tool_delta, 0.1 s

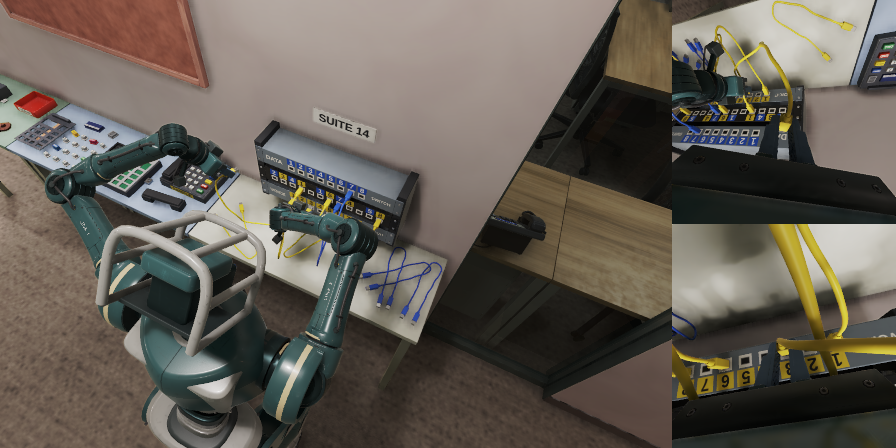R -56 1028 785, 31 70 65, -90 -1 44, 14. L -274 820 769, 40 85 34, -65 0 76, 14. Base. Camera 1929, 3 81 59, 100 -4 0

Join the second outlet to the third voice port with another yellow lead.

R496500504500500500486 L500500500500500500486
